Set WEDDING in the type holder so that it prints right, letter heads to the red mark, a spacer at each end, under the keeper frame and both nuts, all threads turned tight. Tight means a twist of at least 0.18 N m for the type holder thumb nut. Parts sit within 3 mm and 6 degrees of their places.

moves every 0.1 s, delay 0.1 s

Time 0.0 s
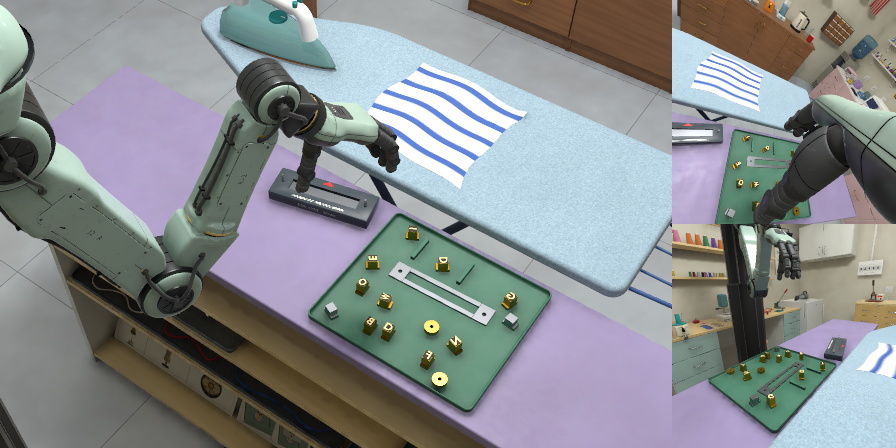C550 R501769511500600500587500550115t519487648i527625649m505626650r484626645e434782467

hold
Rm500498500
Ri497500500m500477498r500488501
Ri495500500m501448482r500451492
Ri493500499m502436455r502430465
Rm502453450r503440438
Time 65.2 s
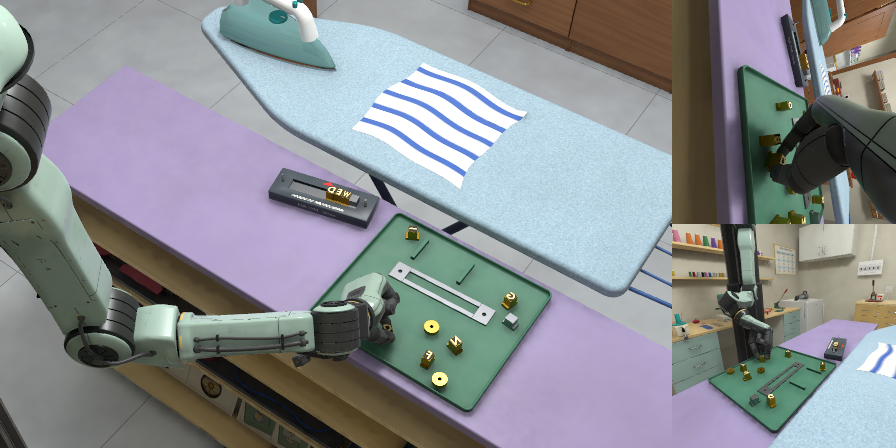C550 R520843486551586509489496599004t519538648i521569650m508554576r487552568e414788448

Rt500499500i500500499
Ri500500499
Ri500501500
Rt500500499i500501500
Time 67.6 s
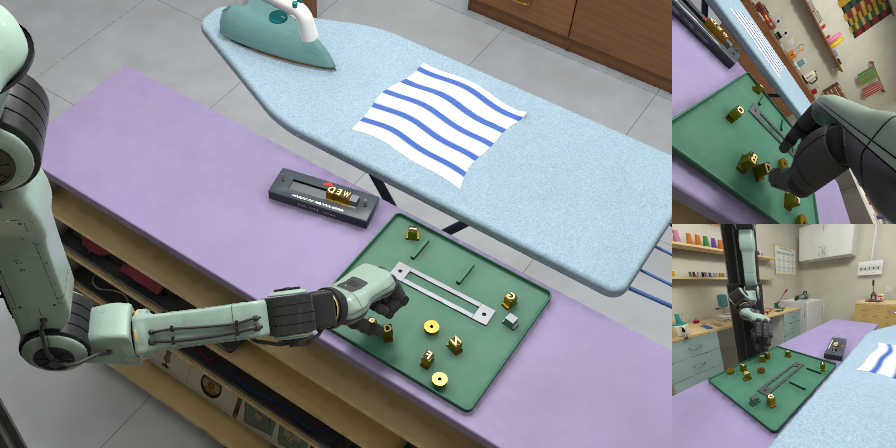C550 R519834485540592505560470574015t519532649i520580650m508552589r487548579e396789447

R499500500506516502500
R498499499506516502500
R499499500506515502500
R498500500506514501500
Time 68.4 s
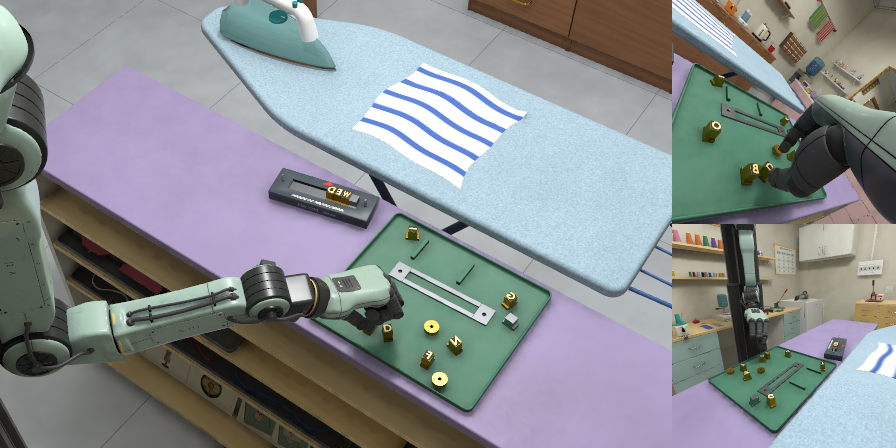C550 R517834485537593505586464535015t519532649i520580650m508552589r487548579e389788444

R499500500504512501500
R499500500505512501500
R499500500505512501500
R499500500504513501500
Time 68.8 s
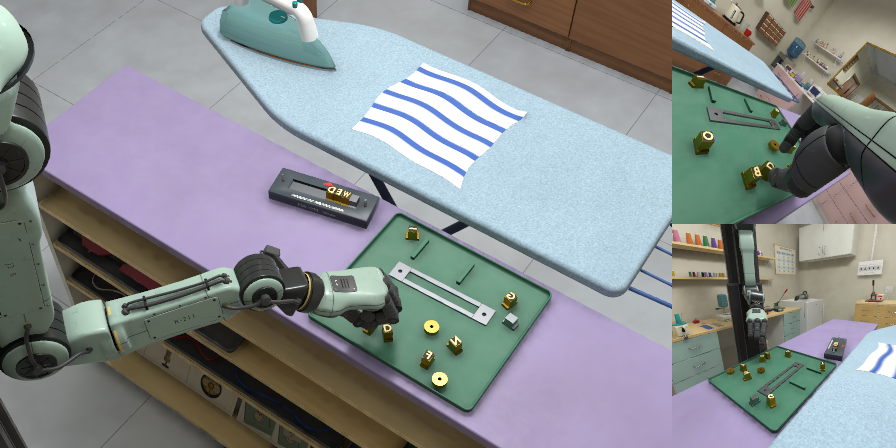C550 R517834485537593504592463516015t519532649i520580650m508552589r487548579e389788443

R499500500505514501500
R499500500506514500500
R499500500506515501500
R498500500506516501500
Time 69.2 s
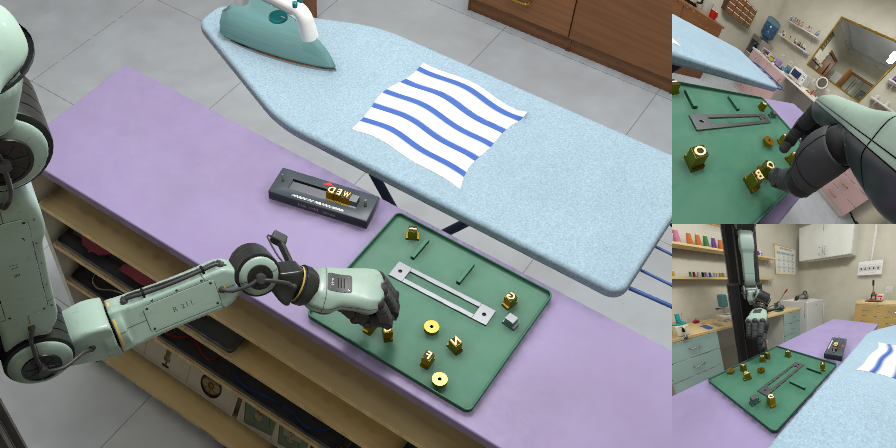C550 R516834485536593504593464492015t519532649i520580650m508552589r487548579e390788442

R498500500506517501500
R499501500506517501500
R499501500506517500500
R499501500507517500500
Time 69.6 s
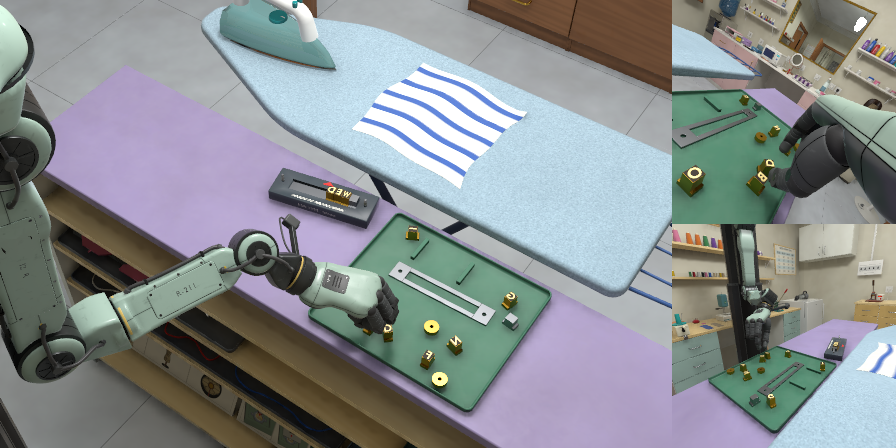C550 R516834485537593504587466465015t519532649i520580650m508552589r487548579e394789443

R499500500507516500500
R498500500507516501500
R498502500507517501500
R499502500506517500500
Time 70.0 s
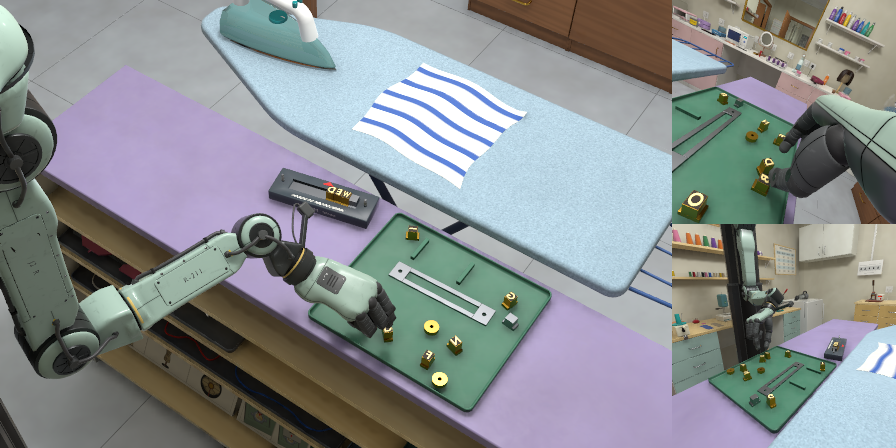C550 R515835485538592505575472440015t519532649i520580650m508552589r487548579e399789445

R499501500506516500500
R498502499507516500500
R498502499508516500500
R498502500508516500500
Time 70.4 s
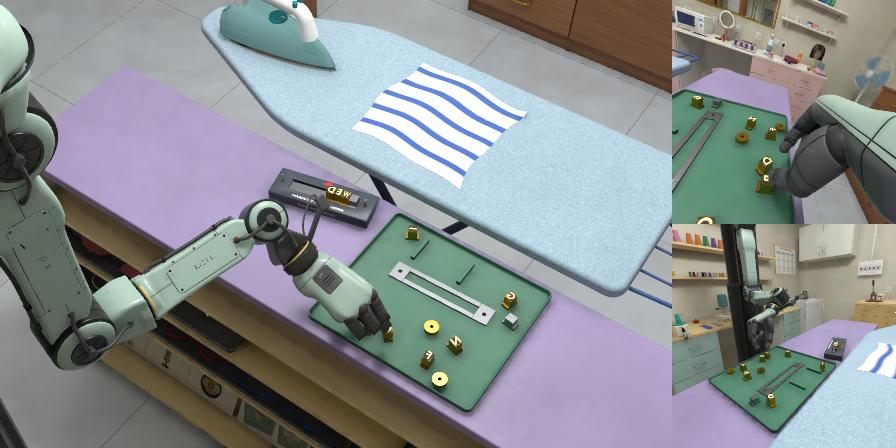C550 R514835484541591505557479421015t519532649i520580650m508552589r487548579e403789449

R499502500508516499500
R498503500508516499500
R498502500508516500500
R499502499508516500500
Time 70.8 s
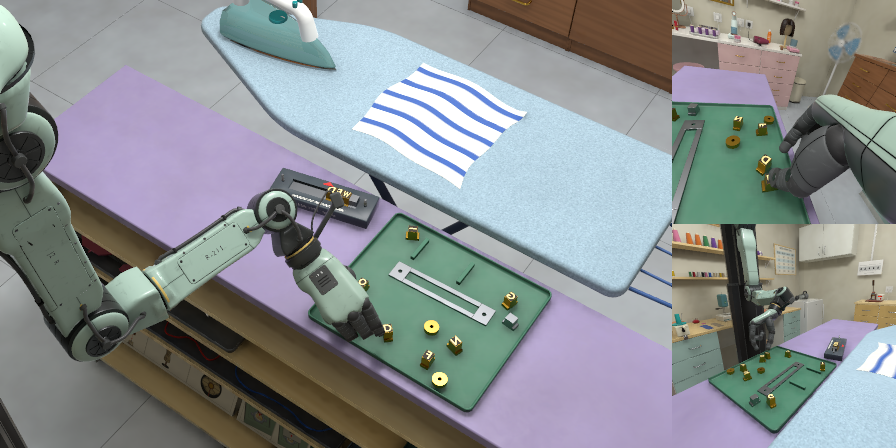C550 R514836484544590506535489407015t519532649i520580650m508552589r487548579e408789453

R499502499508515499500
R498502500507514500500
R498502500507512500500
R500501500505509500500
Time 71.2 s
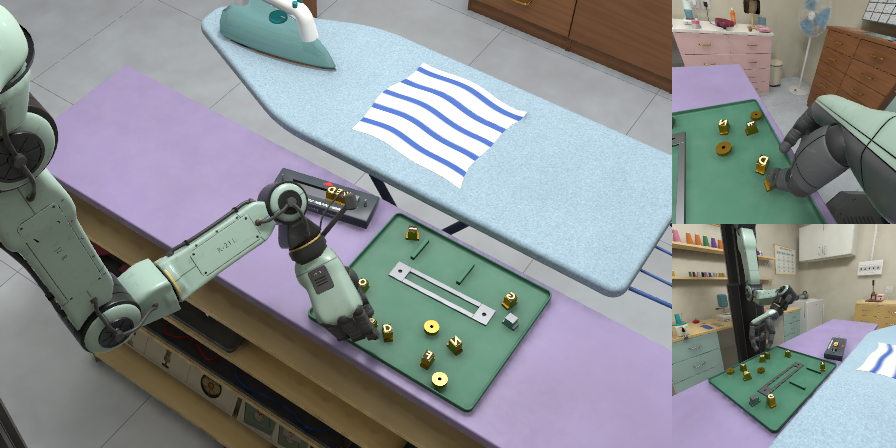C550 R513837484546588507514500401015t519532649i520580650m508552589r487548579e412788456

R500501499503506500500
R500500500502503500500
R500500500
hold
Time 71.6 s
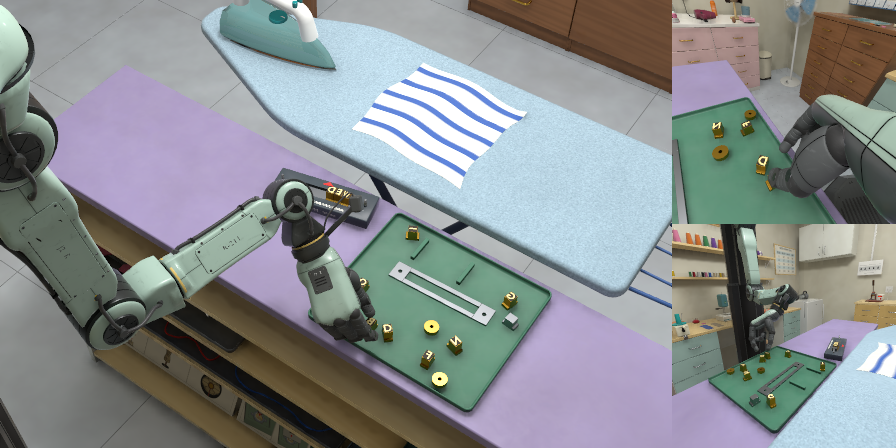C550 R513837484547588507509504400015t519532649i520580650m508552589r487548579e413788456

hold
R505504501
R509508502
R511510502
R512510502
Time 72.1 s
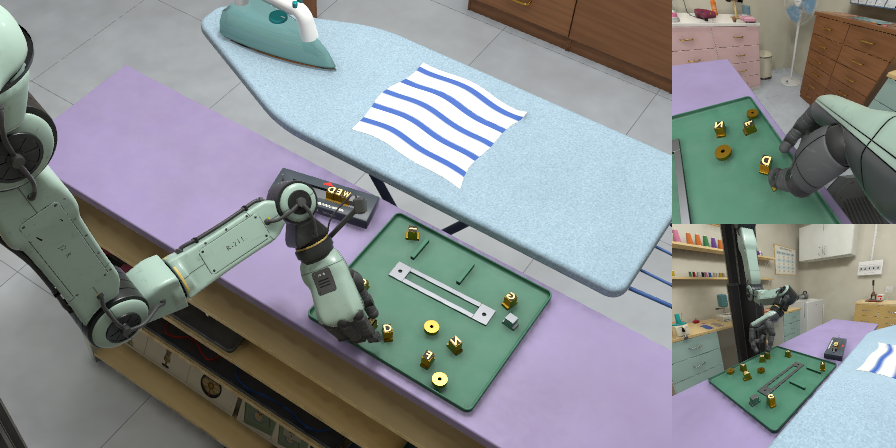C550 R516840485547588507509504400015t519532649i520580650m508552589r487548579e415787458

R510509501499499500500
R508507501t500501500
R505504500
hold
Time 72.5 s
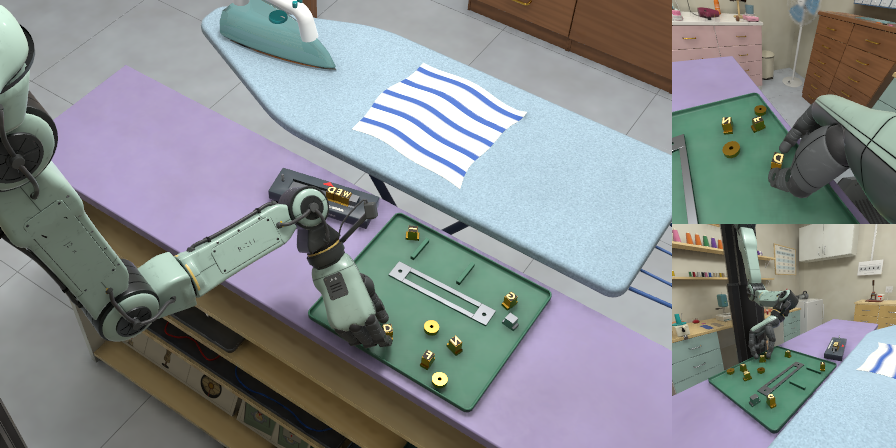C550 R520843485547588507509503400014t519533649i520580650m508552589r487548579e418787460

hold
Rt500501500i500497500
Rt500504500i501494500
Rt500504500i501494500
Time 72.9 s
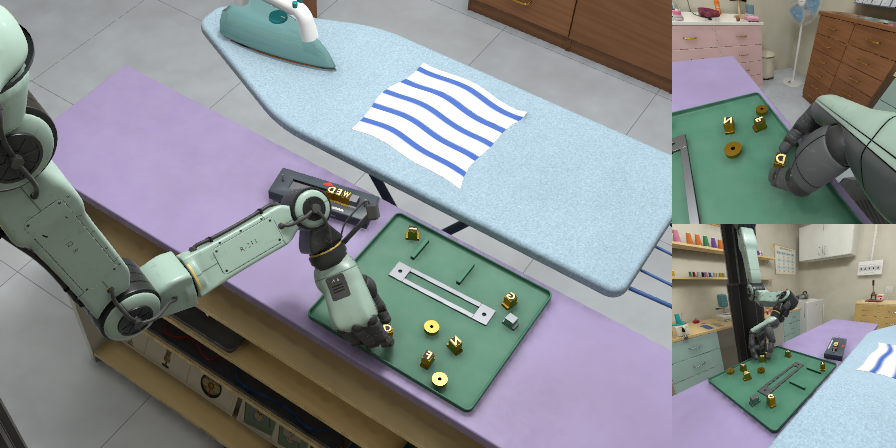C550 R520844485547588507510503400011t520534649i520577650m508552589r487548579e418787460

Rt500504500i501494500
Rt500504500i501494500
Rt500504500i501494500
Rt500502500i500496499
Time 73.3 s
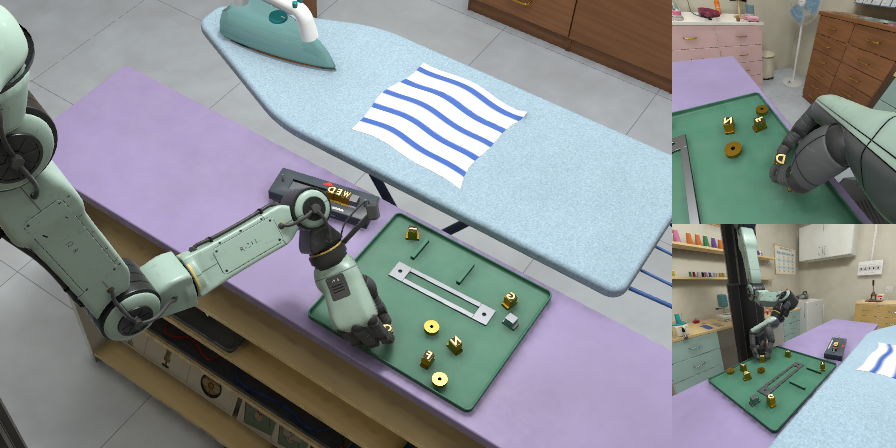C550 R520843485547588507510503400005t520538649i522572651m508552589r487548579e418787460

R500500501t500509497i501489496m500500498r500500498
Rt501516494i502483493m500499496r500500496
Rt502519494i503481493
Rt502520494m500500496r500500496
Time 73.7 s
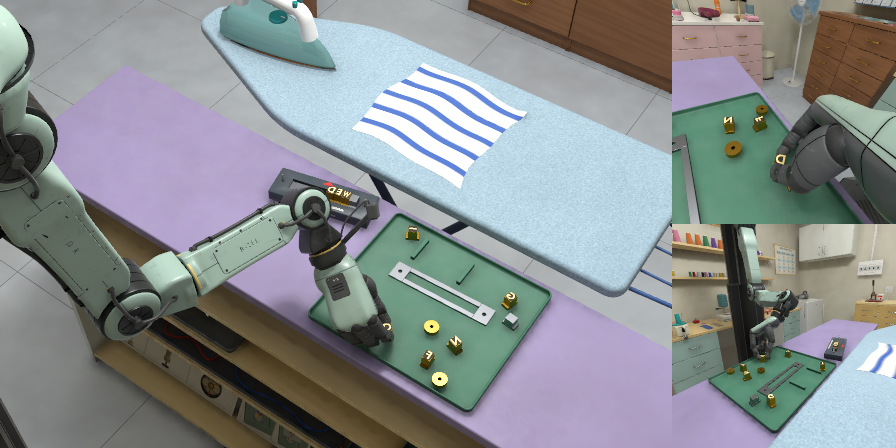C550 R520844485547588507510503400003t519539648i521570650m508552586r487548576e418787460

Rm500500496r500500497
Rm500500496r500500497
Ri503481493m500500496r500501497
hold
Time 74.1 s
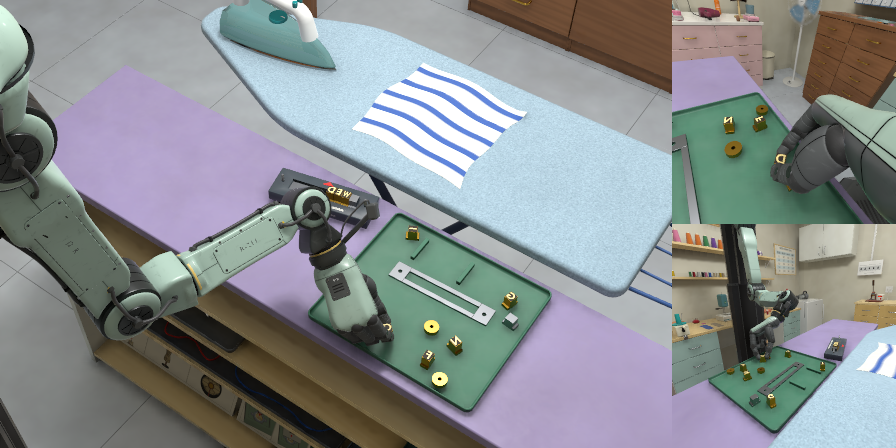C550 R520844485547588507510503400003t519539648i521570650m508552581r487549572e418787460

R500498500t503518494m500500496r500501497
R500487500
R499476500m500501497r500501497
R498471504500496500500
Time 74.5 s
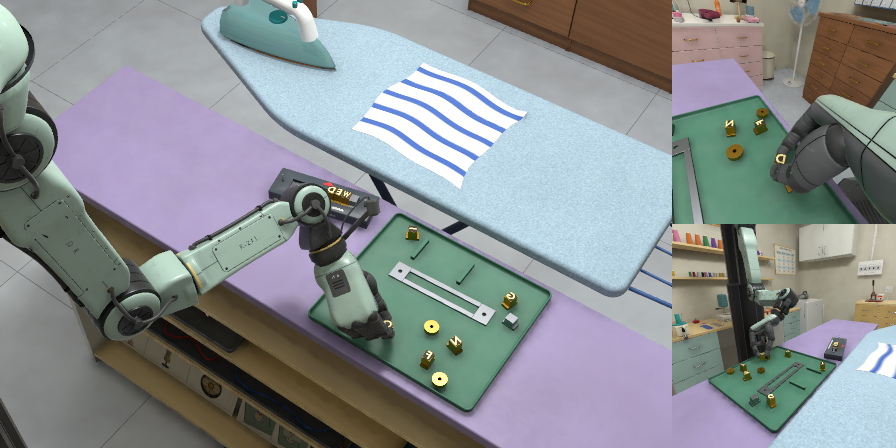C550 R520838485547588507510503401003t519539648i521570650m508552577r487550569e418787460

R497472508500491500500
R494480513499487499500m500501499r500502499
R493488517499484497500
R493492519499482496500
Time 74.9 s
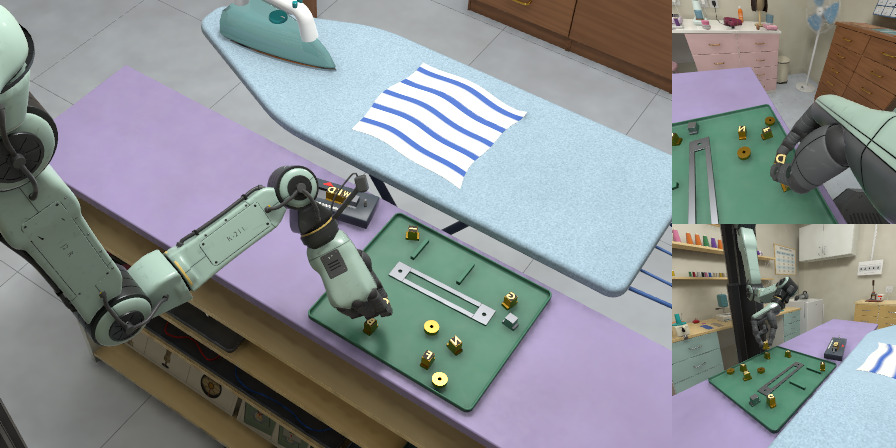C550 R518829491546587515528502404004t519539648i521570650m508554576r487552567e413788457

R492493519499481496500
R492492519499481496500
R493492519499482496500
R492493519499482495500
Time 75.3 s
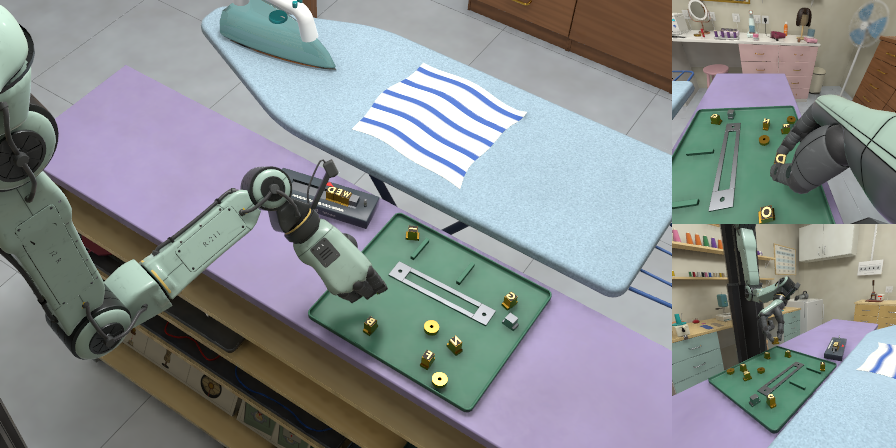C550 R515825500545585526554497416004t519539648i521570650m508554576r487552567e406789452

R492494519499482495500
R493495519499482496500
R493495519498482496500
R492496519498482495500
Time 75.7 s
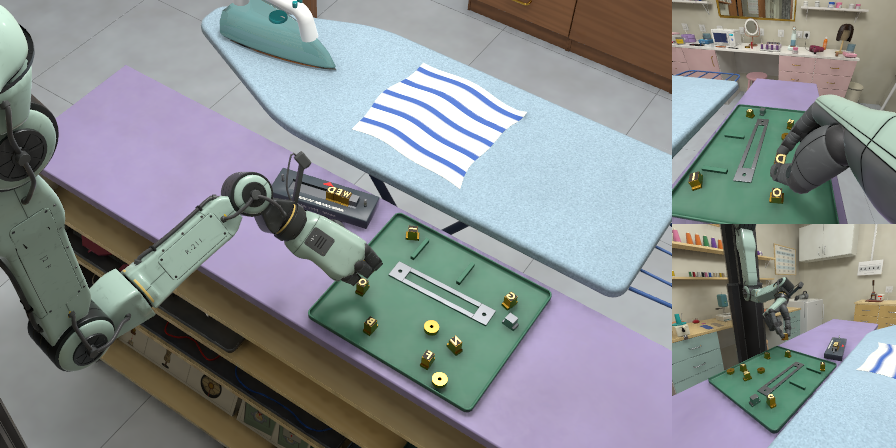C550 R511823509542584535574491434004t519539648i521570650m508554576r487552567e401789447

R492497520498481495500
R493498520498481496500
R493499519498482496500
R493499520498482496500
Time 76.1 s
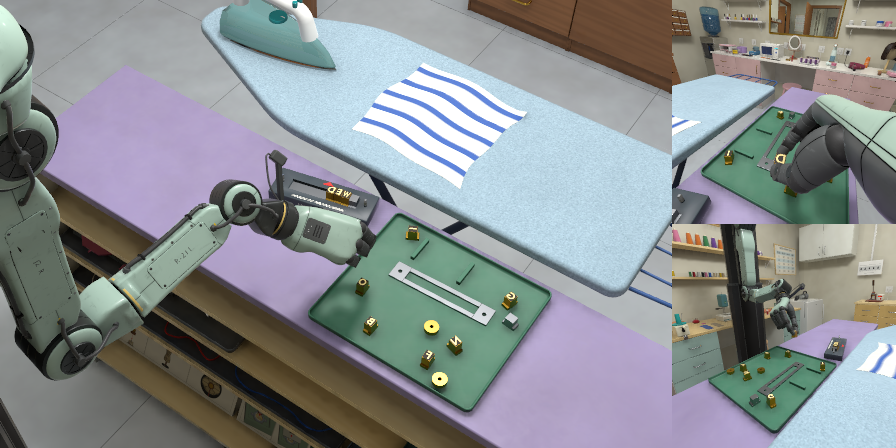C550 R508822519536583543589483458004t519539648i521570650m508554576r487552567e397789443

R493499520498482497500
R493500519499482497500
R494500519499481496500
R494500520498481496500
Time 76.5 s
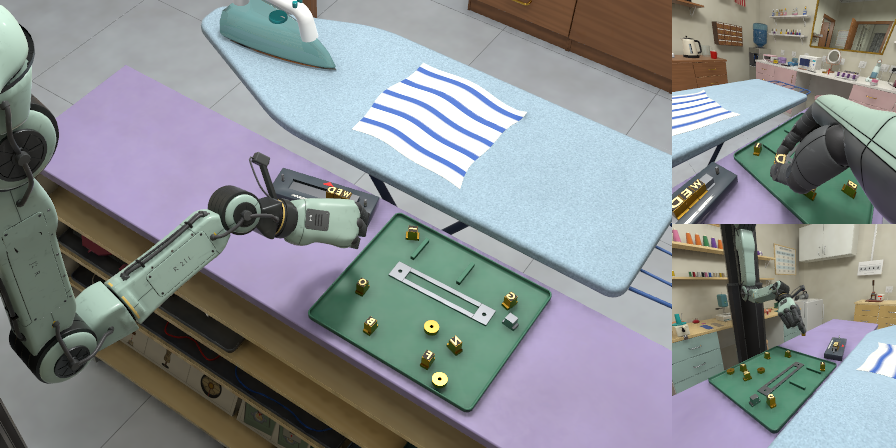C550 R505822528528582549596477485004t519539648i521570650m508554576r487552567e396789442

R494500520498482497500
R494501520498482498500
R494501519498483498500
R494501519498483499500
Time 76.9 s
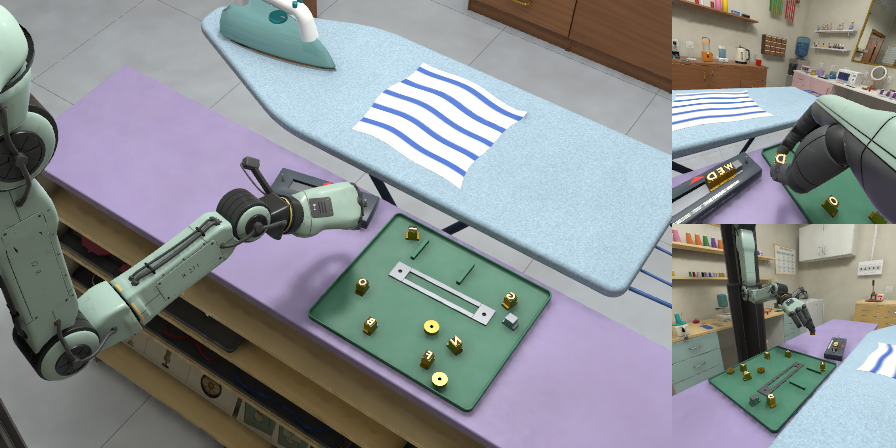C550 R501822537518584552595472512004t519539648i521570650m508554576r487552567e398789444

R495501519497482499500
R495500519496482500500
R495501519496482501500
R495501520496482502500
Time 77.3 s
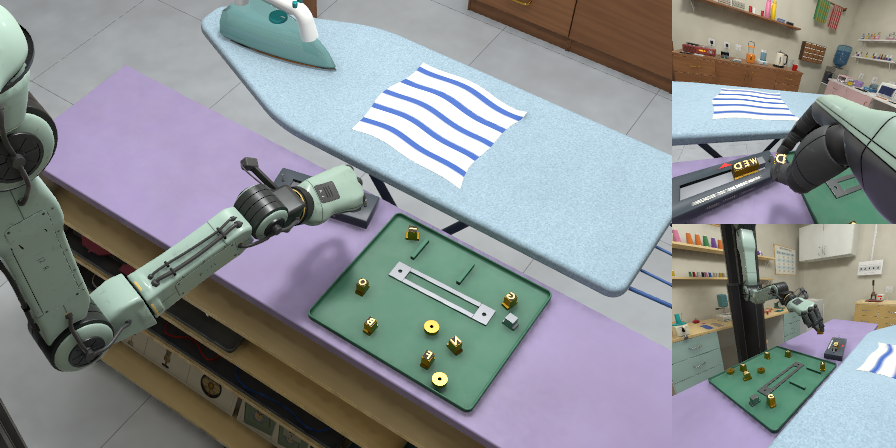C550 R498823546504587550588473539004t519539648i521570650m508554576r487552567e404789449

R496501520496482503500
R496502519496482504500
R495502518496482505500
R496502518496482505500
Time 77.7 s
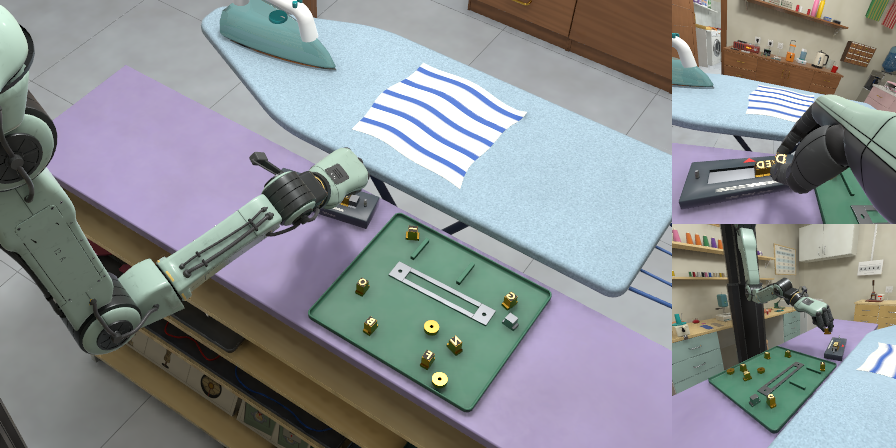C550 R496824554487589543575480563004t519539648i521570650m508554576r487552567e414788457

R496502518496482506500
R496502518497482506500
R496503518498483506500
R497506516498485506500
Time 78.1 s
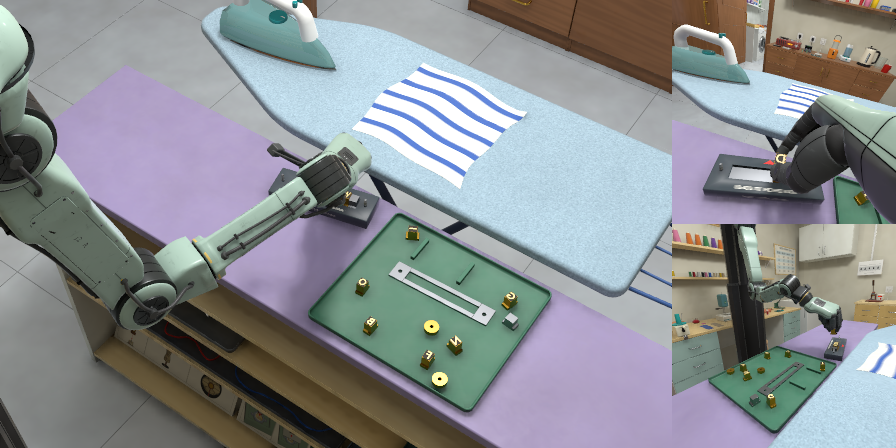C550 R493825562470589533557489582004t519539648i521570650m508554576r487552567e427784466

R498509513499487506500
R498514507500492504500
R499518502
R500513500
